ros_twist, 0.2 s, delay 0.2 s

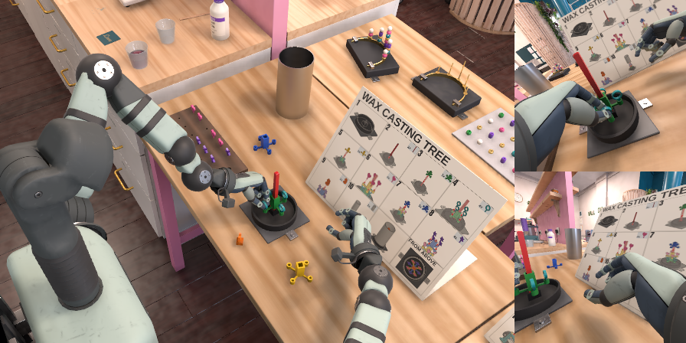R 619 21 76, -15 84 -52, 87 37 34, 17, tips 13 19 105, 13 59 105, 5 37 62, -8 34 56. L 510 160 64, 26 -40 -88, -96 -19 -20, 0, tips 12 -34 104, 14 -45 106, 6 -37 59, -8 -34 51. Base. Camera 65 -477 1093, 36 54 -76, 84 -54 1

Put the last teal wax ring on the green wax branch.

right_twist: {linear: {x: 0.000, y: 0.000, z: 0.000}, angular: {x: 0.00, y: 0.00, z: 0.00}}
right_gripper: {position: 0.017}
right_thumb: {thumb_x: 0.000, thumb_y: 0.000, thumb_z: 0.000}
right_index: {index_x: 0.000, index_y: 0.000, index_z: 0.000}
right_middle: {middle_x: 0.000, middle_y: 0.000, middle_z: 0.000}
right_ring: {ring_x: 0.000, ring_y: 0.000, ring_z: 0.000}
left_twist: {linear: {x: 0.001, y: 0.000, z: 0.037}, angular: {x: 0.00, y: 0.00, z: 0.00}}
left_gripper: {position: 0.005}
left_thumb: {thumb_x: 0.000, thumb_y: 0.000, thumb_z: 0.000}
left_index: {index_x: 0.000, index_y: 0.000, index_z: 0.000}
left_middle: {middle_x: 0.000, middle_y: 0.000, middle_z: 0.000}
left_ring: {ring_x: 0.000, ring_y: 0.000, ring_z: 0.000}
cmd_vel: {linear: {x: 0.000, y: 0.000}, angular: {z: 0.00}}
